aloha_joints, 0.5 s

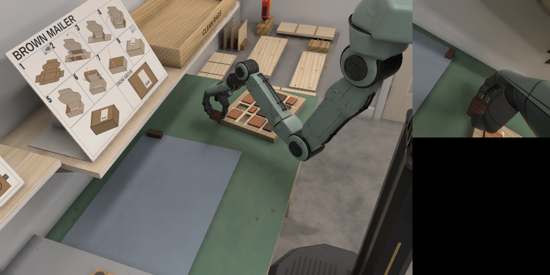R joints 32 17 104 11 -85 -14, 601 -262 73, 2 1 -100, 96 -27 1, 41, tips 19 24 148, 31 84 150, 8 85 149, -13 51 68. Torso joints 621. Base. Camera 122 996 1050, 30 -71 -64, -93 -36 -3
[0.567, 0.294, 1.819, 0.191, -1.480, -0.248, 0.36, 0.019, 0.024, 0.148, 0.031, 0.084, 0.150, 0.008, 0.085, 0.149, -0.013, 0.051, 0.068, 0.621, 0.000, 0.000, 0.000]

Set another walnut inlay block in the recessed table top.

[0.802, 0.345, 1.740, 0.334, -1.509, -0.476, 0.23, 0.021, 0.051, 0.142, 0.029, 0.069, 0.147, 0.007, 0.072, 0.145, -0.013, 0.051, 0.067, 0.621, 0.000, 0.000, 0.000]
